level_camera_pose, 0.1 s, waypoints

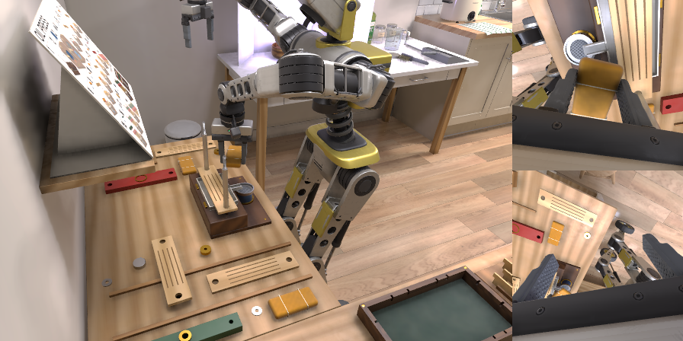R -192 347 1325, 0 100 0, 53 0 85, 110. L -58 584 922, 0 100 0, -100 0 8, 52. Base. Camera 1539, 1 56 83, 100 -2 0
R452587581500600500553500585110 L485646481500600500400500508052 B500500500

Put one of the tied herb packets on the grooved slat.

R452587581500600500552500586110 L481646470500600500402500480048
